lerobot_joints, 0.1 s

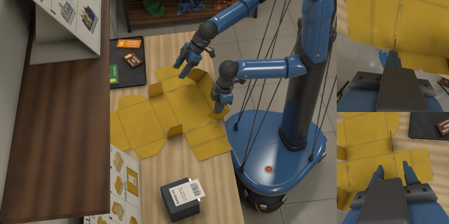R joints -28 -10 106 -16 -63 27, 470 -68 115, 60 4 -80, 7 -100 0, 55. L joints -11 -15 112 -2 -87 15, 377 166 81, 18 1 -98, 7 -100 0, 2. Torso joints 845. Base. Camera 790 1289 1580, -11 -61 -78, -96 28 -8
{"right_j1.pos": -28.4, "right_j2.pos": -10.1, "right_j3.pos": 106.5, "right_j4.pos": -16.2, "right_j5.pos": -62.9, "right_j6.pos": 27.3, "right_grip.pos": 59, "left_j1.pos": -11.1, "left_j2.pos": -14.8, "left_j3.pos": 111.8, "left_j4.pos": -2.4, "left_j5.pos": -87.0, "left_j6.pos": 14.8, "left_grip.pos": 2, "t1.pos": 845.0, "forward.pos": 0.0, "left.pos": 0.0, "turn_left.pos": 0.0}

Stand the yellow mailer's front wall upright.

{"right_j1.pos": -28.3, "right_j2.pos": -10.0, "right_j3.pos": 106.3, "right_j4.pos": -16.2, "right_j5.pos": -62.9, "right_j6.pos": 27.2, "right_grip.pos": 59, "left_j1.pos": -8.8, "left_j2.pos": -7.7, "left_j3.pos": 105.2, "left_j4.pos": 0.0, "left_j5.pos": -96.0, "left_j6.pos": 12.6, "left_grip.pos": 4, "t1.pos": 844.9, "forward.pos": 0.1, "left.pos": 0.0, "turn_left.pos": 0.0}
